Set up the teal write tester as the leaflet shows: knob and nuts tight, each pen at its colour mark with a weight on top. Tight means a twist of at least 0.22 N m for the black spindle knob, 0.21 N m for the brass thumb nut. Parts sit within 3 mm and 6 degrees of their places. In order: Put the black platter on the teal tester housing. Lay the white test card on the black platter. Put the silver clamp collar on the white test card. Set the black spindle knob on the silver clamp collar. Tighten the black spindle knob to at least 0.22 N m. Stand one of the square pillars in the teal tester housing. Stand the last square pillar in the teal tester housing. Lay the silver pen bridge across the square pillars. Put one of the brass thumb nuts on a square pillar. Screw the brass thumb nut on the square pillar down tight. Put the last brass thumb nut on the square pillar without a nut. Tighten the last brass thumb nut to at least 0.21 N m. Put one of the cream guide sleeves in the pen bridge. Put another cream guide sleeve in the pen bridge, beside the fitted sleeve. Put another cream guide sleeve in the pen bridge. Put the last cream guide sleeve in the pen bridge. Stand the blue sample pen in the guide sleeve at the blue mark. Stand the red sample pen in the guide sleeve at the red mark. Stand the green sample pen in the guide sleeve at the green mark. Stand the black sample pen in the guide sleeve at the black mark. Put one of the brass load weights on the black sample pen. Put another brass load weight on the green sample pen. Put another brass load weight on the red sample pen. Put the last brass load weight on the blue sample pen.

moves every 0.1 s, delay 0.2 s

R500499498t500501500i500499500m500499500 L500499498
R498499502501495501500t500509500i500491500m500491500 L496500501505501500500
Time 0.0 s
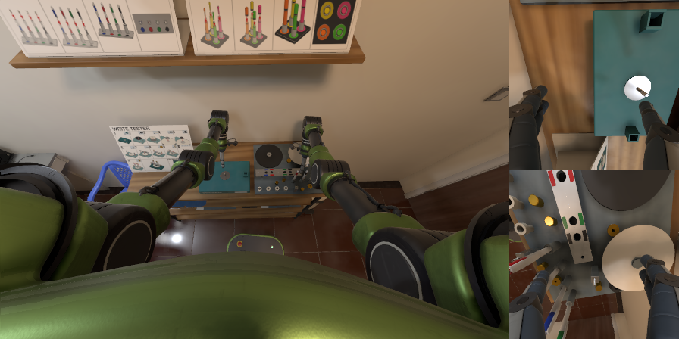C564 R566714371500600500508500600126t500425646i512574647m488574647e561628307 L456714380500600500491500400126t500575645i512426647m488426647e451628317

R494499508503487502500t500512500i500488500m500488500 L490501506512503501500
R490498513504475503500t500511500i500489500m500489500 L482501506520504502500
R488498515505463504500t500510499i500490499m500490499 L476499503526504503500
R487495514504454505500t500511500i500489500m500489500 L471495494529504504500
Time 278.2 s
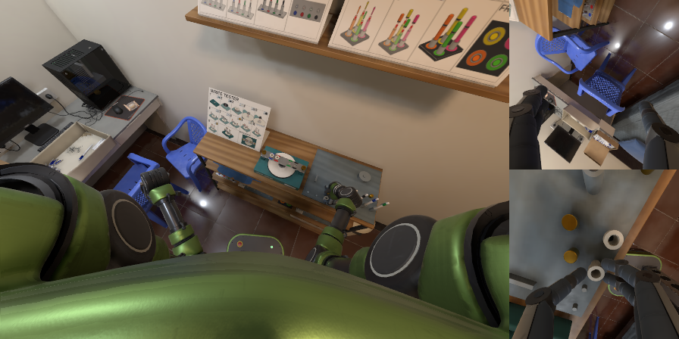C564 R603737322500600500507500400019t500482645i512517647m488518646e553655240 L391692318465582545487544411126t500575645i512426647m488426647e455653235

Rt500516493i500487495m500488495
Rt500514494i500488495m500489496
R499493499t500513495i500489496
R499481500
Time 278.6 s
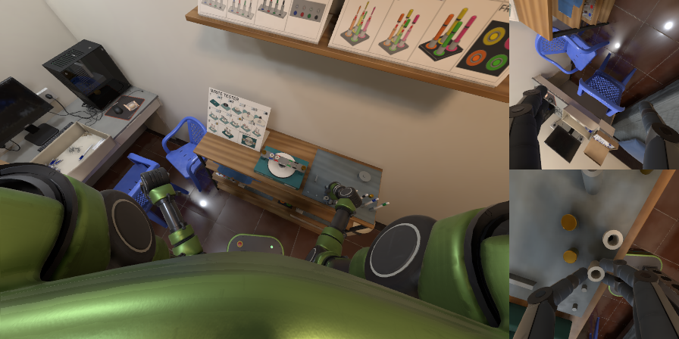C564 R603737322501600500507500400015t500485644i512516646m488517646e553655240 L391692318465582545487544411126t500575645i512426647m488426647e455653235

R491468506500496501500m500489496
R477458516499490501500
R461456528499483501500
R448458537498478501500
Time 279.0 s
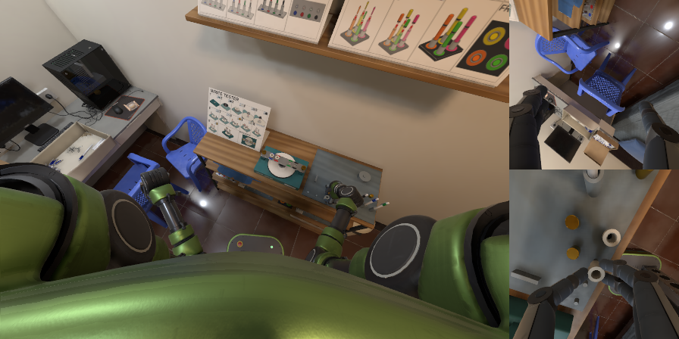C564 R601730324500600500509500400014t500485644i512516646m488517646e552655239 L390692319465582545487544411126t500575645i512426647m488426647e455653235

R440463543498475501500
R437467547498474501500
R436471550498474501500
R436474553499474501500
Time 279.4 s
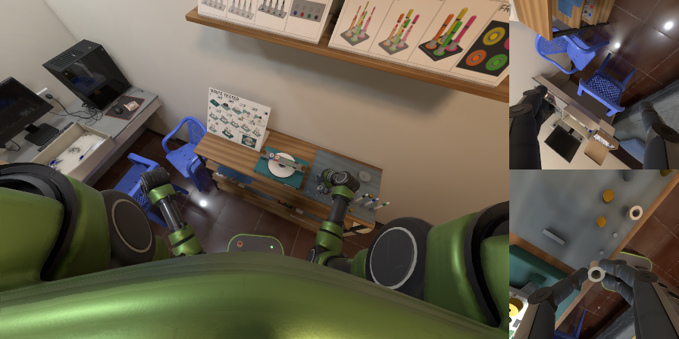C564 R585717336500600498534498406014t500485644i512516646m488517646e555655243 L391692319465582545487544411126t500575645i512426647m488426647e455653235

R438481557499474501500
R441489561500474500500
R449497558500477499500
R461505549501481499500
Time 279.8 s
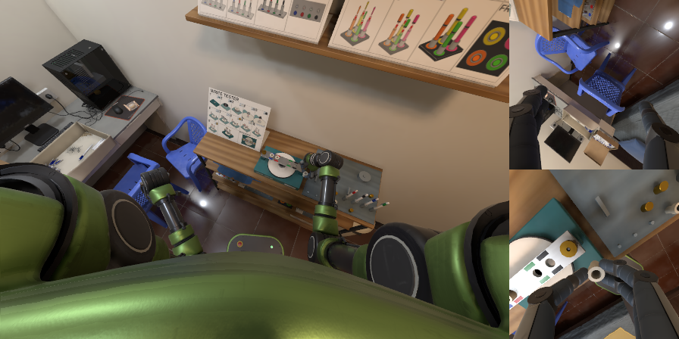C564 R564709354502600496560496420014t500485644i512516646m488517646e558653260 L391692318465582545487544411126t500575645i512426647m488426647e455653235

R474507533501487499500
R487505517
R495502506
hold
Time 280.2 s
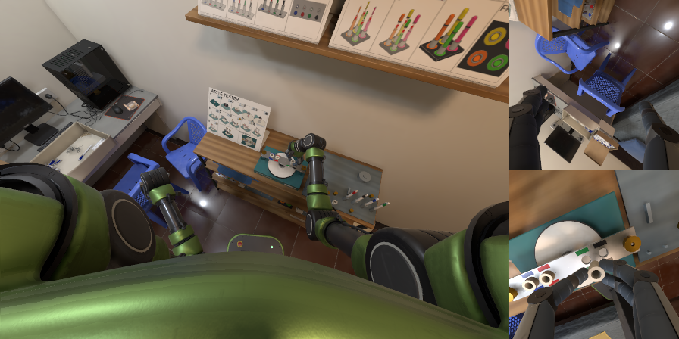C564 R552711369504600496575495434014t500485644i512516646m488517646e557650273 L391692318465582545487544411126t500575645i512426647m488426647e455653234

hold
hold
hold
hold
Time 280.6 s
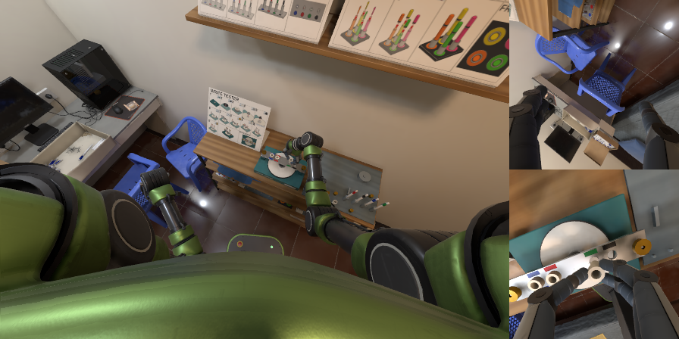C564 R551711370504600497576495435014t500485644i512516646m488517646e557650274 L391692318465582545487544411126t500575645i512426647m488426647e455653235

hold
hold
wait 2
R501500500497500503500
R502502501494500506500t500511496i500489496
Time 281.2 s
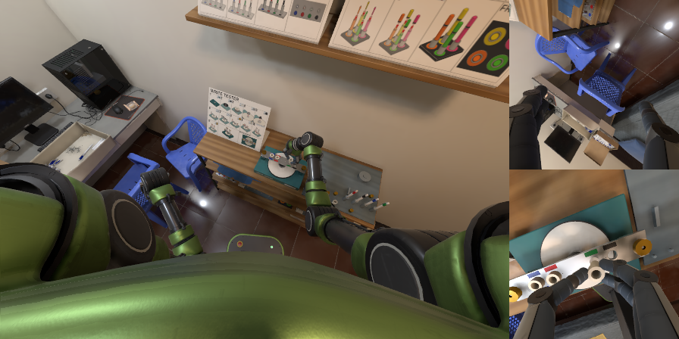C564 R551711370504600497576495435014t500485644i512516646m488517646e557650274 L391692318465582545487544411126t500575645i512426647m488426647e455653235

R502503502491500507500
R503503502491500508500
R503503502491500507500
R503503502492500507500
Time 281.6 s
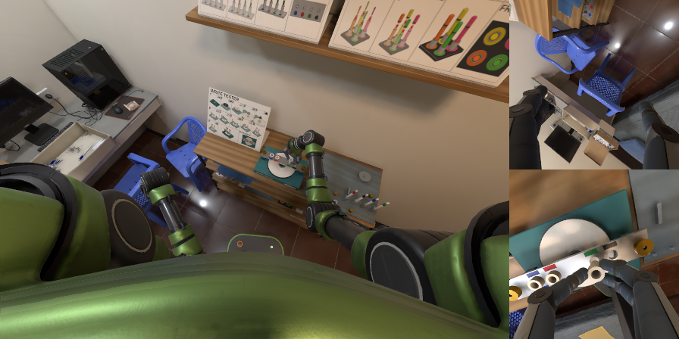C564 R551712371498600490576495435014t500484644i512516646m488516646e559647280 L391692318465582545487544411126t500575645i512426647m488426647e455653235

R502503501494500505500
R501504500
R501503500
R502502500
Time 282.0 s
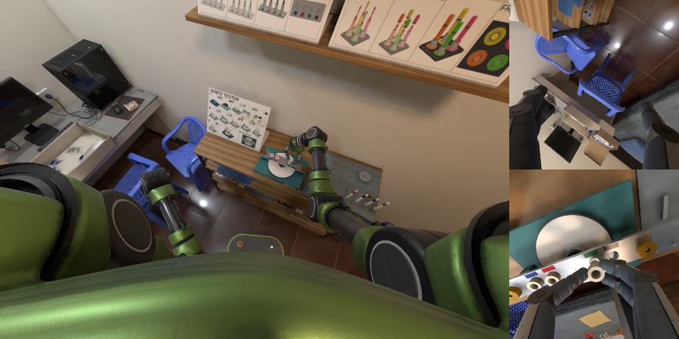C564 R552713371491598481576495436014t500484644i512515646m488516646e560644285 L391692318465582545487544411126t500575645i512426647m488426647e455653235

R502501501
R502501501501500499500
R500502499505500496500
R497502496509500492500
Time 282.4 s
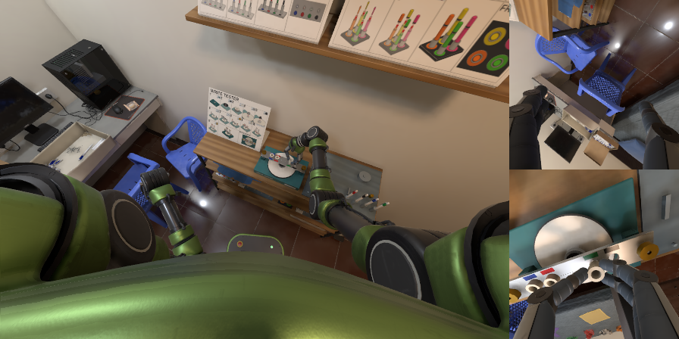C564 R552714372491598481576495436014t500484644i512515646m488516646e561644286 L391692318465582545487544411126t500575645i512426647m488426647e455653235

R495502493512500490500
R495502493513500489500
R497501495510500492500
hold
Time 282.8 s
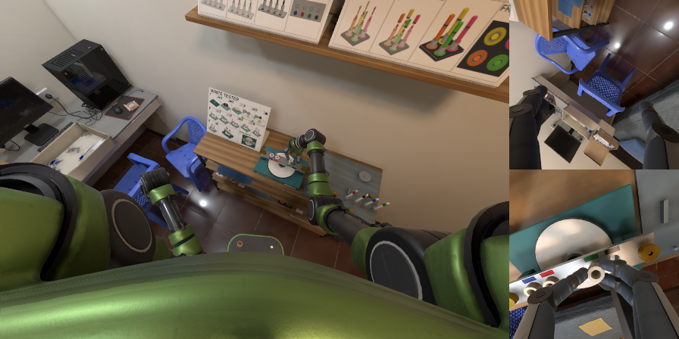C564 R551715371500600492576495435014t500484644i512515646m488516646e558648278 L391692318465582545487544411126t500575645i512426647m488426647e455653235

hold
R500500499
hold
hold
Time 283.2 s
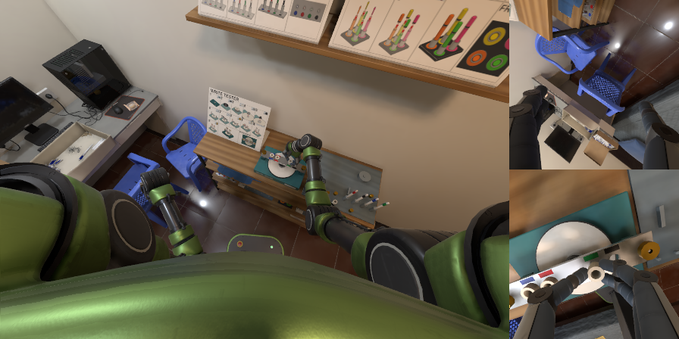C564 R551715371504600497576495435014t500484644i512515646m488516646e557649275 L391692318465582545487544411126t500575645i512426647m488426647e455653235

hold
hold
R500499498
hold
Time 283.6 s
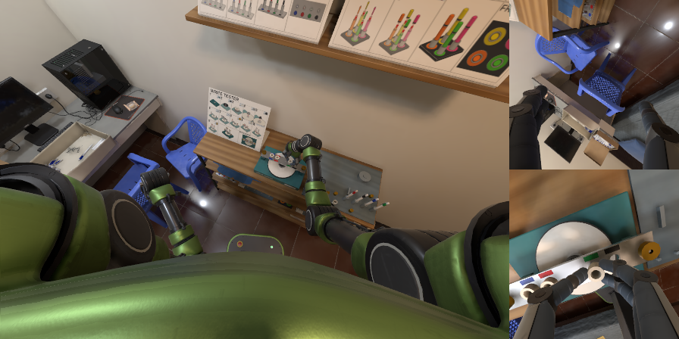C564 R551715370504600497576495435014t500484644i512515646m488516646e557649275 L391692318465582545487544411126t500575645i512426647m488426647e455653235

hold
hold
R500504498
R500509498t500508497i500492497m500492497
Rt500503499i500497499m500497499
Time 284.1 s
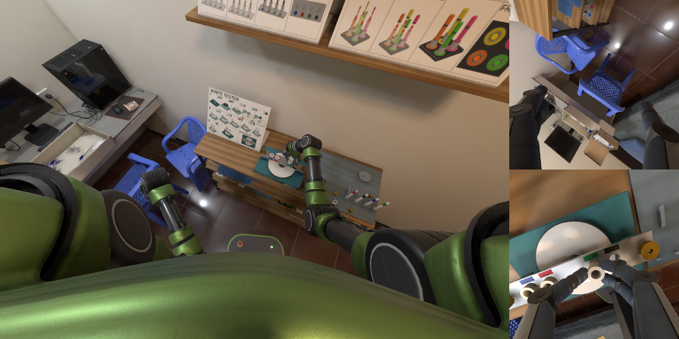C564 R551715370504600497576495435014t500484644i512515646m488516646e557649274 L391692318465582545487544411126t500575645i512426647m488426647e455653235

R500505499500501500500t500499500i500501500m500501500
Rt500498500i500502500m500502500
Rt500497500i500503500m500503500
Rt500496500i500504500m500504500
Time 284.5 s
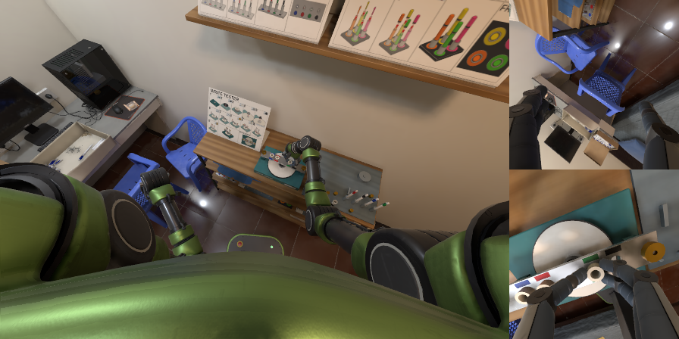C564 R551718370504600497575495434017t500483645i512517646m488517646e557649275 L391692318465582545487544411126t500575645i512426647m488426647e455653235

Rt500491501i500508500m500508500
Rt500489501m500506500
Rt500489501
Rt500490501
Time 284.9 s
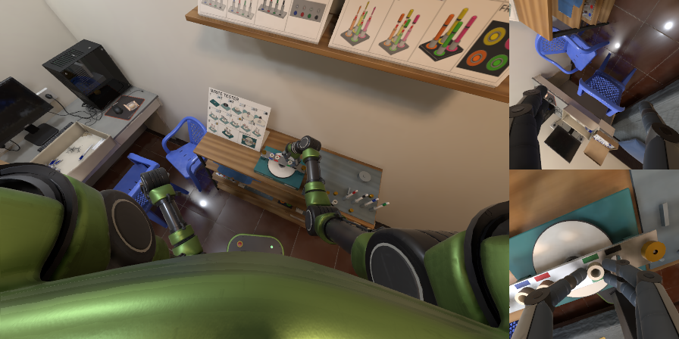C564 R551718370504600497575495434029t500477644i512523646m488524646e557649275 L391692318465582545487544411126t500575645i512426647m488426647e455653235

hold
Rt500494501m500500501
R500494499
R501482498t500497502
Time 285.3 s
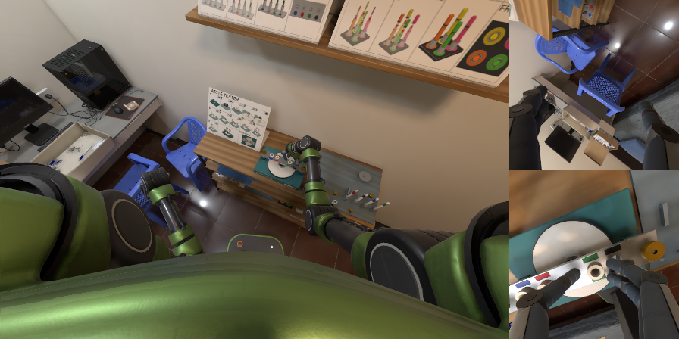C564 R551718370504600497575495434038t500471645i512526646m488525646e557649275 L391692318465582545487544411126t500575645i512426647m488426647e455653235

R508473492500504500500t500503500i500499500m500499500
R521470482500511501500t500505500
R537477468501519502500t500506499m500499500
R551487457502525502500t500503499i500498500m500497499
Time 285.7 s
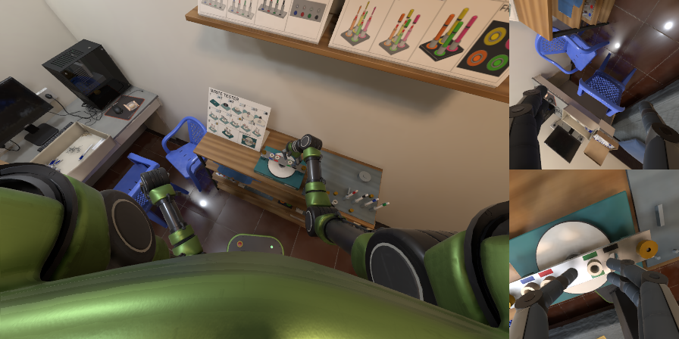C564 R552712369504600497574495432039t500469646i512525646m488525647e558651271 L391692318465582545487544411126t500575645i512426647m488426647e455653235

R559498449502529502500t500507498i500494499m500493498
R562507446501532501500t500502500i500499500m500498500
R563514446501533501500t500506499i500497499m500496499
R562520446500533500500t500498501i500503501m500504501
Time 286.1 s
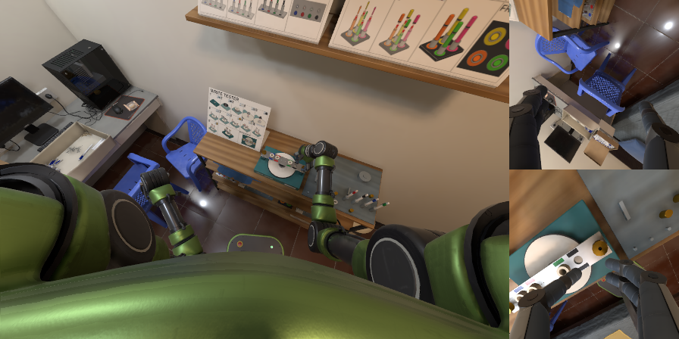C564 R571709353500600499547499412028t500476644i512522646m488521646e558654255 L390692318465582545487544411126t500575645i512426647m488426647e455653235

R561524447500532500500t500498501i500502501m500503501
R561527447500532499500
R561528447500532499500
R560529447500532498500
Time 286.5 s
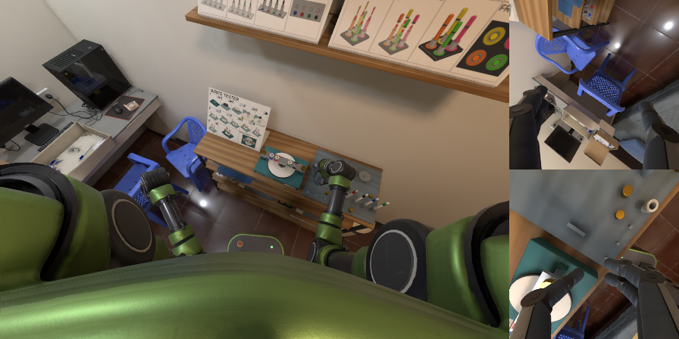C564 R592716336498600500512500401031t500475645i512524647m488523647e555655242 L391692318465582545487544411126t500575645i512426647m488426647e455653235

R554527452500529498500
R544523460500524498500
R530515473500517499500
R517509484
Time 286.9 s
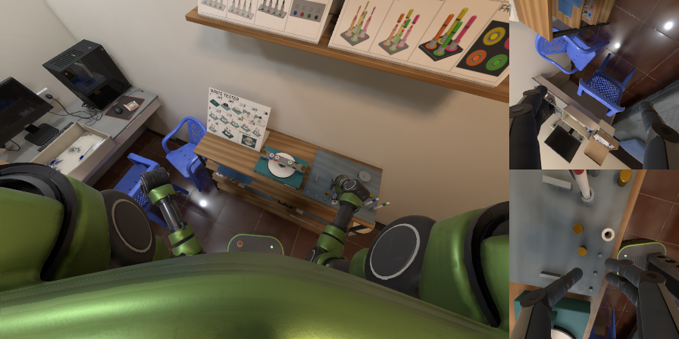C564 R609724322499600500481500402032t500475646i512524647m488524647e551655238 L391692319465582545487544411126t500575645i512426647m488426647e455653235

hold
hold
hold
hold
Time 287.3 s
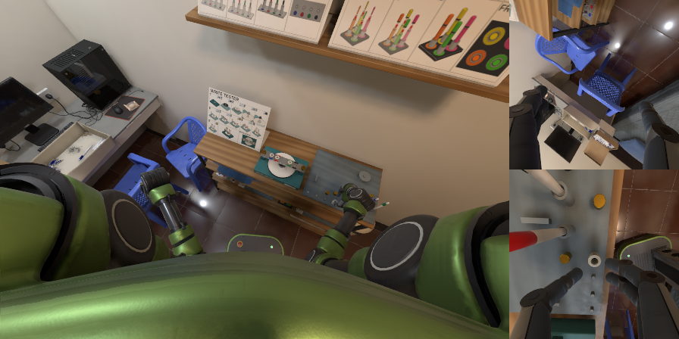C564 R614727316499600500470500405032t500475646i512524647m488524647e551655238 L391692319465582545487544411126t500575645i512426647m488426647e455653235

hold
hold
R500500500
R500500501
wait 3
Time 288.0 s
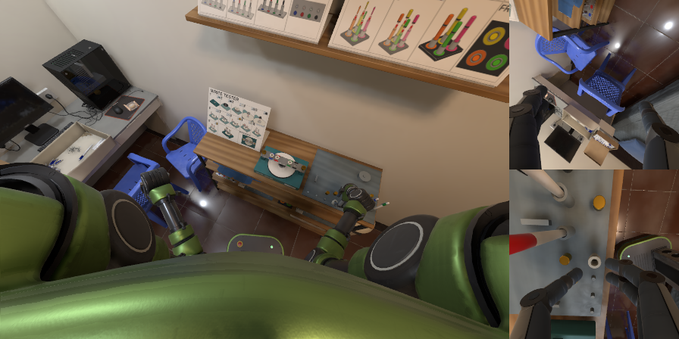C564 R615727317500600500470500405032t500475646i512524647m488524647e551655238 L391692319465582545487544411126t500575645i512426647m488426647e455653235

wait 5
R500509499
R499518499500501500500t500503500i500497500m500497500
R499525499t500505499i500496499m500496499
R500525499t500503500i500496500m500496500
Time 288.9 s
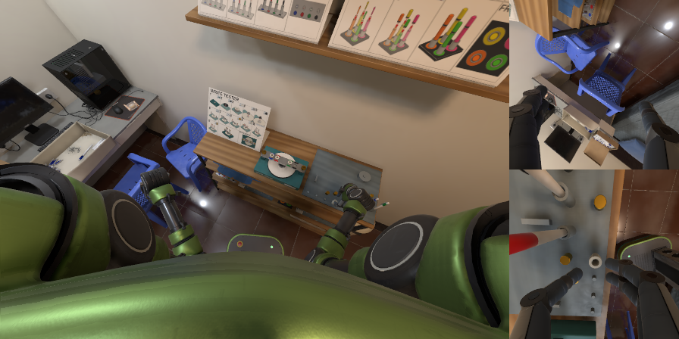C564 R615730317500600500470500405031t500475646i512523647m488523647e552655239 L391692319465582545487544411126t500575645i512426647m488426647e455653235

R500518499t500505500i500495500m500495500
R500509499500501500500i500496500m500496500
Rt500505500i500495500m500495500
Rt500504499i500496499m500496499
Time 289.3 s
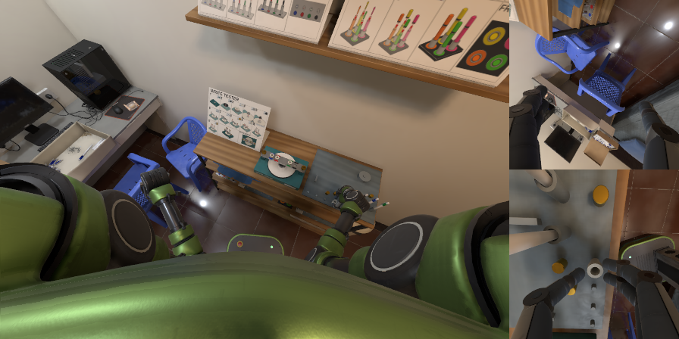C564 R614736317500600500469500405022t500480645i512519647m488519647e553655240 L390692318465582545487544411126t500575645i512426647m488426647e455653235

Rt500511496i500491497m500491497
Rt500517493i500487495m500487495
Rt500514494i500489496m500489496
Ri500489496m500489496
